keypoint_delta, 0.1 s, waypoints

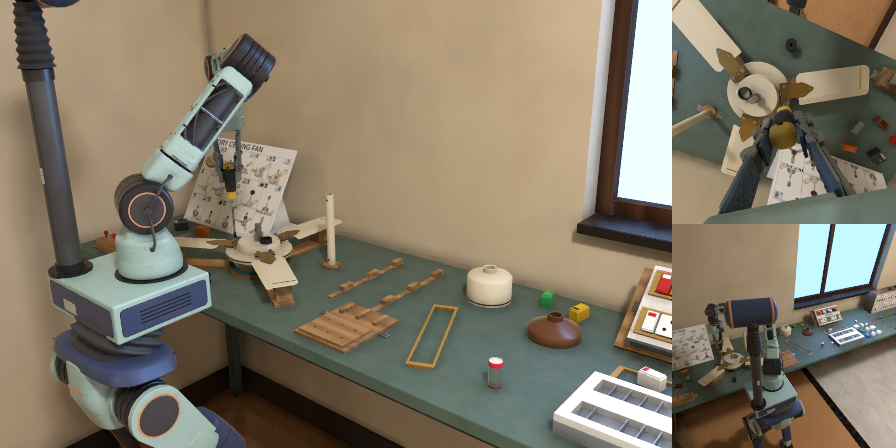R -299 428 1744, 2 100 -2, -99 2 10, 31. Base. Camera 689, -1 31 95, 100 3 0

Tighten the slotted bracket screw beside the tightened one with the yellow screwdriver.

R499500499492500512510500490 B500500500
